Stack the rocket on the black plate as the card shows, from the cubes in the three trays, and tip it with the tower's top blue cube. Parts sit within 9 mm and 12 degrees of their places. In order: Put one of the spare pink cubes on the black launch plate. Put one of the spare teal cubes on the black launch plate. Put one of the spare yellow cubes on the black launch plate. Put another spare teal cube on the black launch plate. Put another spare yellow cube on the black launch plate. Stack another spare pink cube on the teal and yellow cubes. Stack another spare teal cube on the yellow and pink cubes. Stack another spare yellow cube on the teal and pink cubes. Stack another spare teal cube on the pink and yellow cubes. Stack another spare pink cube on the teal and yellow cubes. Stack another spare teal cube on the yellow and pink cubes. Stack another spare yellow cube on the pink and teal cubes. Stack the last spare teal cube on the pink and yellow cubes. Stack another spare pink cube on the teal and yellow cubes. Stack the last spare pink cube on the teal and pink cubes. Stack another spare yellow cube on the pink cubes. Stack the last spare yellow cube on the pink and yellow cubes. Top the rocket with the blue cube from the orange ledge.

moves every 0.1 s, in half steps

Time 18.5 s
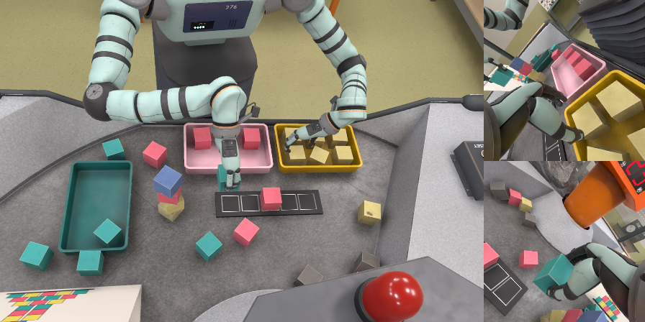C557 R522709367499600500516500401045t513510605i518568605m503568605e446682396 L576735412500600499598501519058t513496605i518425605m503426605e618713480

R530618529502508499500 L504516511502516499500
R514614517499506498500 L498506505502506499500
R507596512499504498500
R501570506499504498500
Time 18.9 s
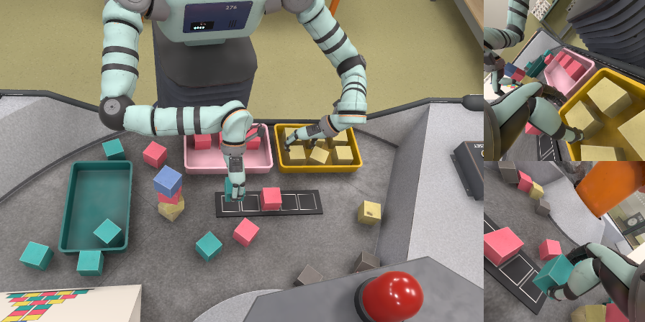C557 R527733371499600500511500401045t513510605i518568605m503568605e450696400 L577737413500600500599500511058t513496605i518425605m503426605e618713480

R497544504
hold
R498500501500500500500
hold
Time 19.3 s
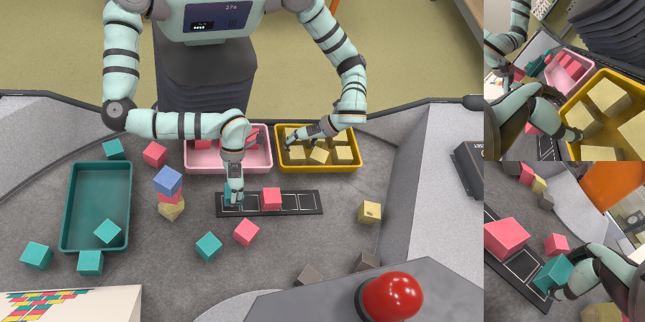C557 R527739371499600500510500400045t513510605i518568605m503568605e450699402 L577737413500600500599500511058t513496605i518425605m503426605e618713480

hold
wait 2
R496496500
hold
R496496502
